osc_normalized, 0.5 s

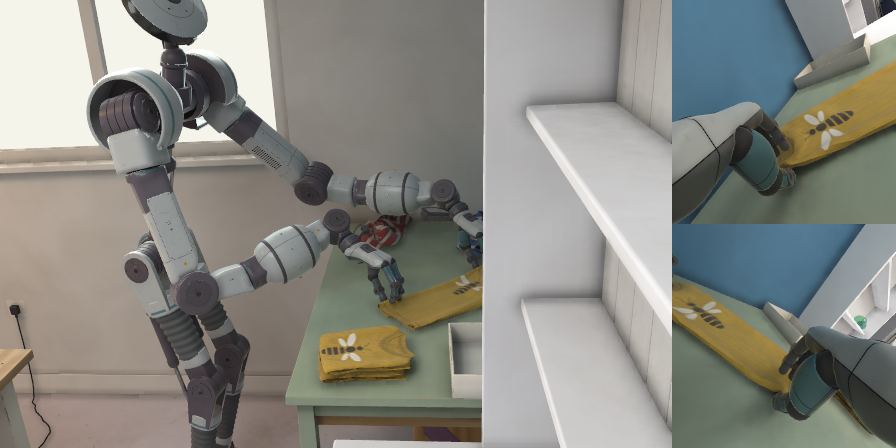R 638 -55 816, 29 -19 -94, 77 -54 35, 35, tips 21 30 153, 30 86 154, 6 85 154. L 876 186 815, 23 -21 -95, -73 61 -31, 33, tips 21 -31 153, 30 -85 155, 6 -84 154. Base. Camera 997 -1744 1685, -26 90 -35, 96 26 -7

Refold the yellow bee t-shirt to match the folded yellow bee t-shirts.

[-0.016, 0.009, 0.013, 0.000, 0.000, 0.000, 0.43, -0.002, 0.010, 0.001, 0.001, -0.006, 0.001, 0.000, 0.000, 0.000, -0.015, 0.013, 0.014, 0.000, 0.000, 0.000, 0.43, 0.000, 0.000, 0.000, 0.000, 0.000, 0.000, 0.000, 0.000, 0.000, 0.000, 0.000, 0.000]
